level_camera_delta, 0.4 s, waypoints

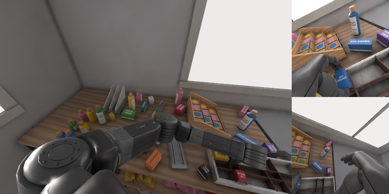R 504 195 227, 0 100 0, 67 0 74, 96, tips 15 -12 123, 21 106 124, 4 106 125, -13 107 122, -28 104 102. L 436 564 266, 25 97 -5, -20 0 -98, 50, tips 15 -14 124, 24 -79 125, 6 -80 125, -10 -43 56, -22 -42 51. Base. Head 42 36. Camera 643, -1 60 80, 100 1 0

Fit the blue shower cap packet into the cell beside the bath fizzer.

R500500500 L501509500500500500485t501488499i499506499m500506499r500500500l500500500 B500500500
